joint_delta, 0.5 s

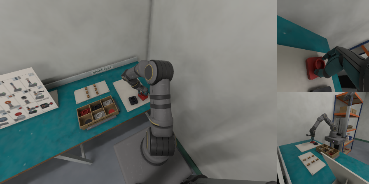R joints 29 41 28 101 132 -77 -26, 418 -131 831, 1 0 -100, -65 -76 -1, 19, tips 13 17 104, 14 60 105, 5 36 57. Torso joints 519. Base. Camera 6 124 1484, 54 -28 -79, -46 -89 0

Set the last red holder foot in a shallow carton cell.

R515407535530519469430485t502520495i502480494m500500496 B500500500
